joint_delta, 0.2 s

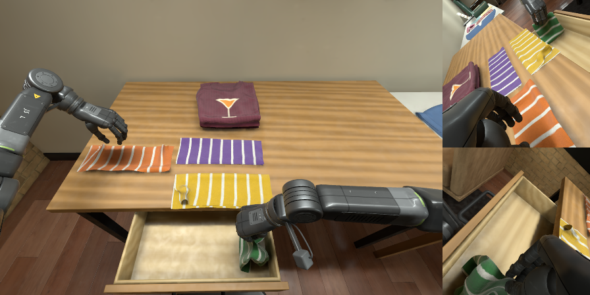R joints 62 51 -91 134 61 -56 -6, 259 -86 810, 0 -13 -99, 0 99 -13, 0, tips 16 37 125, 22 50 126, 3 52 126, -12 47 122, -28 49 109. L joints 65 46 -39 57 -85 100 96, 535 374 922, 0 0 -100, 0 100 0, 30, tips 15 -24 125, 21 -69 125, 4 -70 125, -12 -70 122, -28 -72 109. Torso joints 285. Base. Head 0 46. Camera 111 3 1375, 65 0 -76, 0 -100 0

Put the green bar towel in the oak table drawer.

R488438489471458466542500t503533484i496481491m502489495r500500500l500500500 L500500500500500500500501t500500500m500500500r500501500l500500500 B500500500
